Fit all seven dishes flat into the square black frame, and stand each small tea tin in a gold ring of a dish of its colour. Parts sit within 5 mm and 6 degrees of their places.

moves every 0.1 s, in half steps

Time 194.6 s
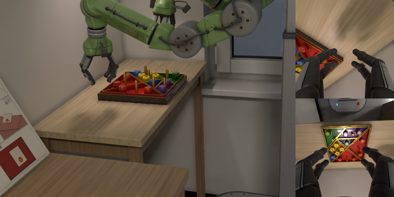C521 R502605676483598506465500406090t518447647i518553647m482552647r482447647e578583685 L449626638495598517405500469038t518527646i518473646m482474646r482527647e521590603

hold
hold
R503500500
hold
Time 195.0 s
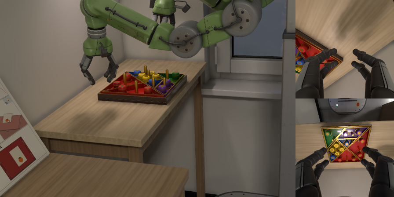C521 R502606676484599505465500406090t518447647i518553647m482552647r482447647e578582685 L449626638495598517405500469038t518527646i518473646m482474646r482527647e521590603

hold
hold
hold
hold
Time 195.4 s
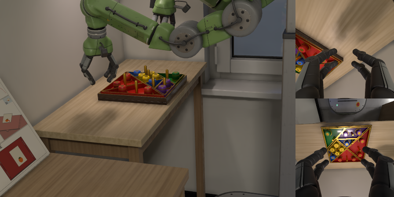C521 R502606676484599506465500406090t518447647i518553647m482552647r482447647e578582685 L449626638495598517405500469038t518527646i518473646m482474646r482527647e521590603

hold
hold
hold
hold
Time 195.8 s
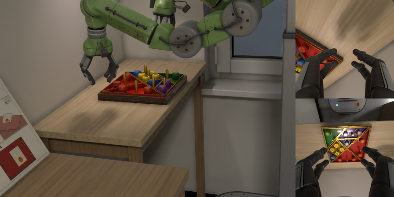C521 R502606676484599506465500406090t518447647i518553647m482552647r482447647e578582685 L449626638495598517405500469038t518527646i518473646m482474646r482527647e521590603

done
